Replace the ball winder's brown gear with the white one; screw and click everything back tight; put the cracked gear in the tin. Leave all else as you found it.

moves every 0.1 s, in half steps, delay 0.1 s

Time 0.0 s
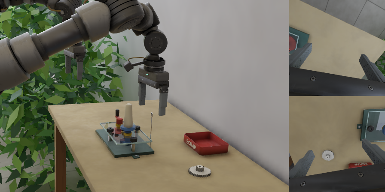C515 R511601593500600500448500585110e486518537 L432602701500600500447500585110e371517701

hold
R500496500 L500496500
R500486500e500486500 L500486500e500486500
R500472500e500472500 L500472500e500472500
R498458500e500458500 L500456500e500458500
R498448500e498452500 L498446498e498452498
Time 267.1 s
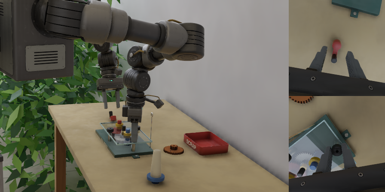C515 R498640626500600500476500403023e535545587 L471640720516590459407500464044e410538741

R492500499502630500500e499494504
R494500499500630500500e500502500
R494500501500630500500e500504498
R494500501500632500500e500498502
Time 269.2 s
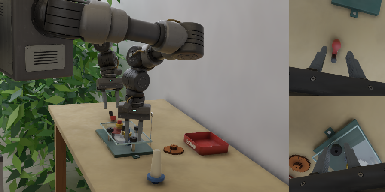C515 R497640626500600499401500484033e535543588 L471640720516590459407500464044e410538741

R500500500502368500500
R500500500502370500500
R500500498500370500500e496476514
R500498500500370500500
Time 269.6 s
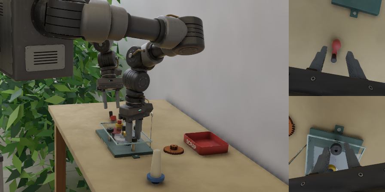C515 R497640626500600500451500413033e535539590 L471640720516590459407500464044e410538741

R500498500500370500500
R500500500500368500500e494476515
R500500498500368500500
R500500500500370500500
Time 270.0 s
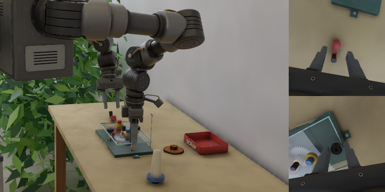C515 R497640626500600500537500407033e533534593 L471640720516590459407500464044e410538741

R498500500500372500500
R500500500500370500500e500494502
R500498500500368500500
R500498500500368500500e503508494
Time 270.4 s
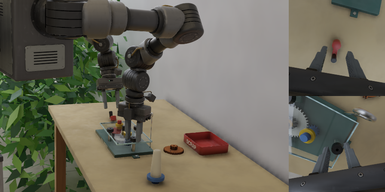C515 R497640626500600500591500459033e533532595 L471640720516590459407500464044e410538741

R500500500500370500500
R500500498500370502500
R500500500500370500500e502496498
R500500500500370500500
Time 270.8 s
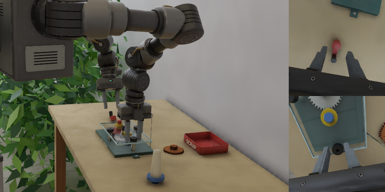C515 R497640626500600500583500556033e533531595 L471640720516590459407500464044e410538741

R500500500500370500500e503504496
R500500498500370500500e503504496
R500500500500370500500
R500500500500370500500
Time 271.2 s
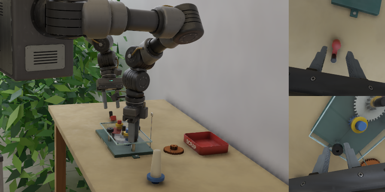C515 R497640626500600500520500598033e533532594 L471640720516590459407500464044e410538741

R500498500500394500467
R498500500500442500500
R500500500500482500500
hold
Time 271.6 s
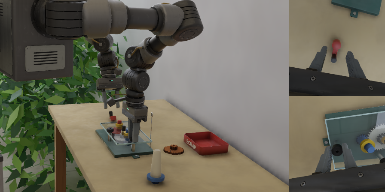C515 R497640626500600500453500588022e532530596 L471640720516590459407500464044e410538741

R500500500500528500500
R500500500500574500500
R500500500500612500500
R500500498500626500500e508518485
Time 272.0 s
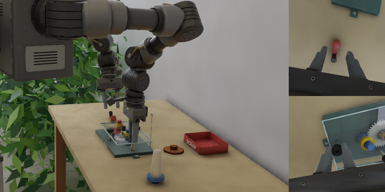C515 R497640626500600500472500596022e532531595 L471640720516590459407500464044e410538741

R500500498500632500500
R501500496500632500500
R501500496500630500500
R501500496500630500500
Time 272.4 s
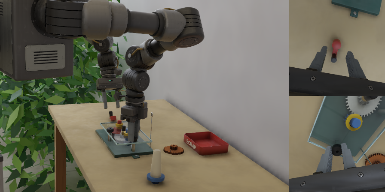C515 R497640627500600500556500583022e534535593 L471640720516590459407500464044e410538741

R501500494500630500500e504522486
R499500494500630500500
R499500494500632500500
R497500494500632500500
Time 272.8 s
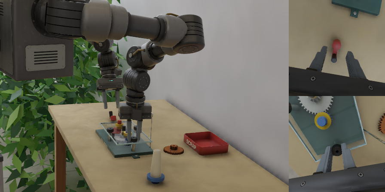C515 R497640627500600500600500498022e535541589 L471640721516590459407500464044e410538741

R497500494500632500500e501520490
R495500493498630500500
R495500493498630502500
R493500495498630502500e500502500
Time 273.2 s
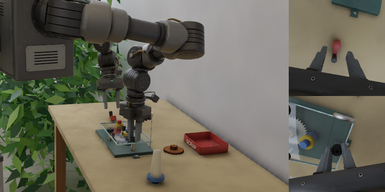C515 R498640627500600501569500428022e535544587 L471640720516590459407500464044e410538741

R493500495500630502500e500496502
R493500495500632502500e500502498
R492500497500630502500e500500500
R492500497500630502500e500498502
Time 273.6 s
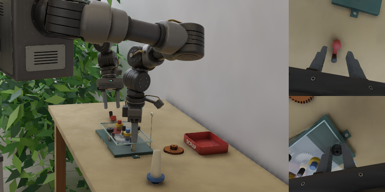C515 R498640626501600500487500401022e535545587 L471640720516590459407500464044e410538741

R492500499500630502500e500506498
R494500499500630502500e500500500
R494500501502630500500e500496502
R494500501502630500500
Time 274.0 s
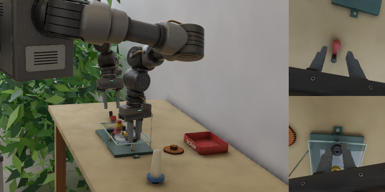C515 R498640626500600499415500448022e535545587 L471640720516590459407500464044e410538741

R496500501502632500500
R496500501502630500500e501510494
R498500502502604500500e499492504
R498500502500556500500
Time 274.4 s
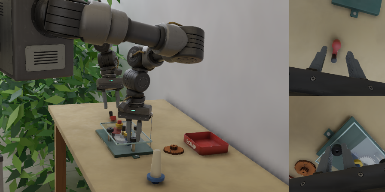C515 R497640626500600500409500542022e535546587 L471640720516590459407500464044e410538741

R500500502500520500500
hold
hold
R500500502500498500511
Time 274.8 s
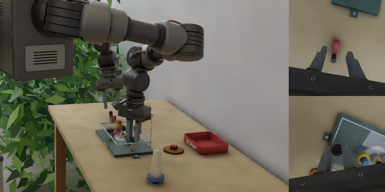C515 R497640626500600499417500556022e535545587 L471640720516590459407500464044e410538740

hold
hold
hold
R498500498502492500500
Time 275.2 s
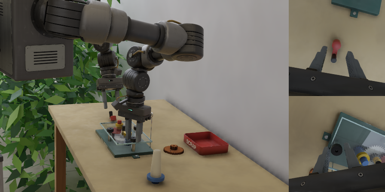C515 R497640626500600499417500556033e535545587 L471640720516590459407500464044e410538741

R498500498502450500500
R500500498500404500500e499482510
R502498500500376500500
R500498502500372500500
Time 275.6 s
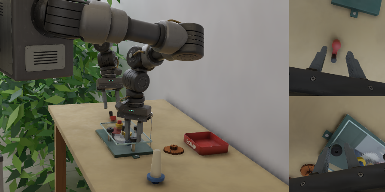C515 R497640626500600500401500517033e535543588 L471640720516590459407500464044e410538741

R500500500500370500500e498476512
R500500498500370500500
R500500498500368500500
R500500500500370500500e496476514
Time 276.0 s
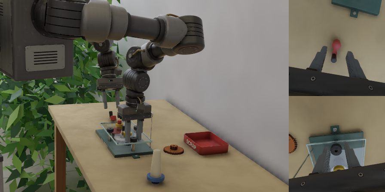C515 R497640626500600500418500443033e535539590 L471640720516590459407500464044e410538741

R498500500500370500500
R500498500500370500500
R500500500500370500500e494476515
R500500500500372500500
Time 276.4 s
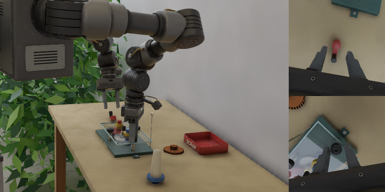C515 R497640626500600500504500400033e533534593 L471640720516590459407500464044e410538741

R500500500500370500500e499490504
R500498500500370500500
R500500500500370500500e500500500
R500500500500368500500e503504496
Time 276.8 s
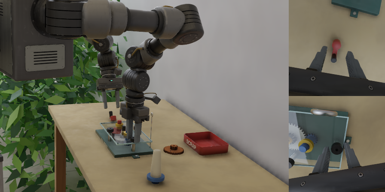C515 R497640626500600500572500431033e533532595 L471640720516590459407500464044e410538741

R500500500500370500500
R500500498500370500500e500498500
R500500498500370500500e500498500
R500500500500370502500
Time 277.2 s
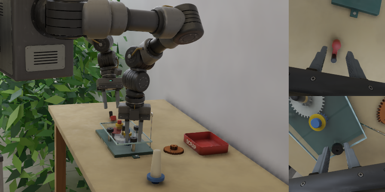C515 R497640626500600500597500524033e533532595 L471640720516590459407500464044e410538741

R500500500500370502500e503506494
R500498500500370500500
R498500500500370500500e502500498
R500500500500378500467e500502500
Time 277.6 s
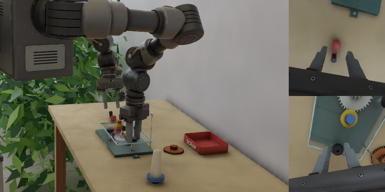C515 R497640626500600500543500590033e533532595 L471640720516590459407500464044e410538741

R500500500500418500500
R500500500500466500500
R500498500
R500500498500500500500
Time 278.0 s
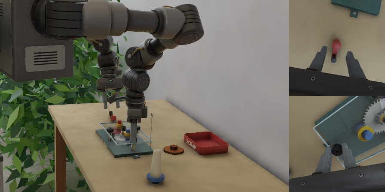C515 R497640626500600500497500600023e533532595 L471640720516590459407500464044e410538741

hold
R500500498500508500500
R500500498500550500500
R500500498500596500500
R500500498500622500500
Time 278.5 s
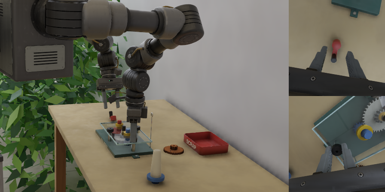C515 R497640626500600500518500598022e533534593 L471640720516590459407500464044e410538741

R501500496500630500500
R499500496500630500500
R499500496500630500500
R499500496500632500500
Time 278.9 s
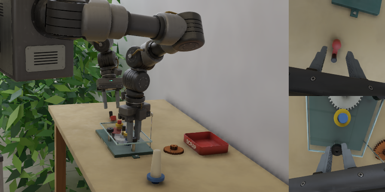C515 R497640627500600500587500549022e535539590 L471640720516590459407500464044e410538741

R499500496500630500500e504516488
R497500495500630500500
R497500495500632502500
R497500495500632502500
